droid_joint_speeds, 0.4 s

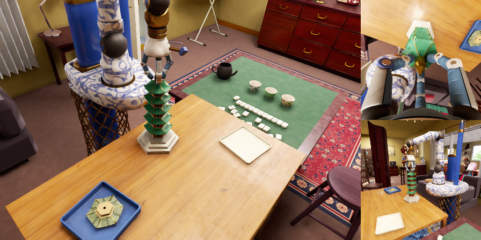R joints 7 -4 -1 116 0 68 89, 383 -47 321, 0 0 -100, -13 -99 0, 32, tips 0 -24 146, 21 12 146, -21 12 146. Torso joints 583. Base. Camera 930 -557 757, -49 59 -64, 73 68 5

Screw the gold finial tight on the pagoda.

[-0.08, -0.01, -0.08, 0.00, -0.01, 0.00, -1.94, 0.76, 0.000, -0.002, 0.000, 0.003, 0.001, 0.000, -0.002, 0.002, -0.001, 0.000, 0.000, 0.000, 0.000]
